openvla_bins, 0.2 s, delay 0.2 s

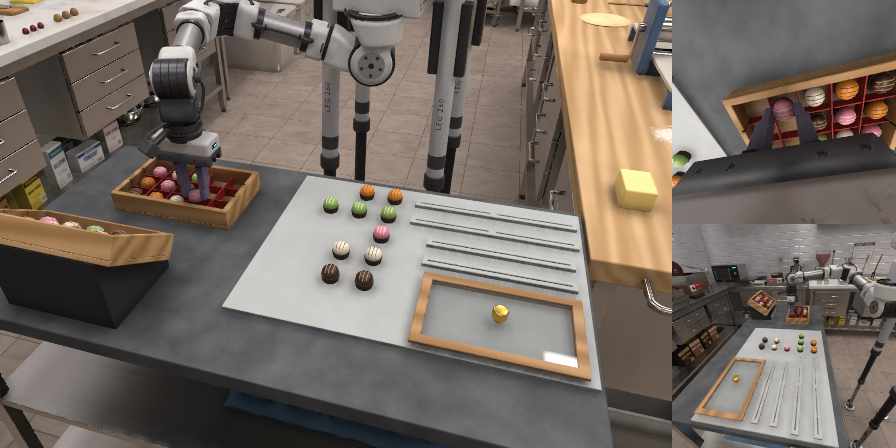R -270 -63 1013, 0 80 60, -96 -17 23, 28. Base. Camera 603, 0 -81 -59

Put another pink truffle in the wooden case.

128 129 129 128 128 128 54 128 128 128
